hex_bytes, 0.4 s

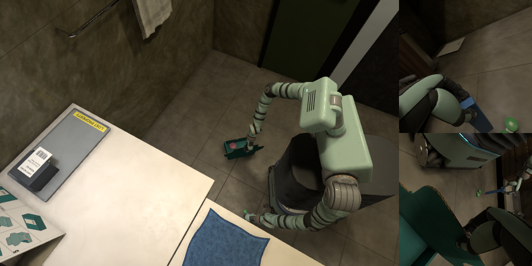R 293 1511 725, -37 90 25, 14 32 -94, 0, tips 13 34 104, 17 43 105, 4 44 104. L 276 1592 272, 0 96 28, 100 -2 6, 10, tips 12 -27 104, 18 -49 105, 3 -50 105. Base. Camera 1757, -2 87 49, 100 2 0

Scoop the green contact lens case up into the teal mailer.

7E1A4D7F29AE807771FFF800800800800800800800800800800800800800800800FFF800800800800800800800800800800800800
